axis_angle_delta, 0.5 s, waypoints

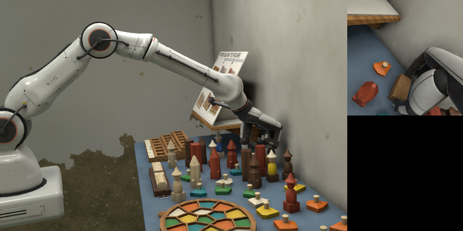R 839 -15 39, -1 -1 -100, 98 20 -1, 41, tips 23 23 177, 22 108 178, 9 64 89, -14 61 79, -31 60 72. Base. Camera 206 -1209 433, 27 95 -17, 96 -29 -8

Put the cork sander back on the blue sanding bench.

position: 0.1 0.1 -1.0; rotation: -0.10 -0.30 0.95 1.1; gripper: 2.5; thumb: 0.2 3.8 -0.8; index: 0.4 -3.6 -0.9; middle: 0.0 0.0 0.0; ring: -0.1 0.0 0.1; little: 0.1 -0.1 0.1
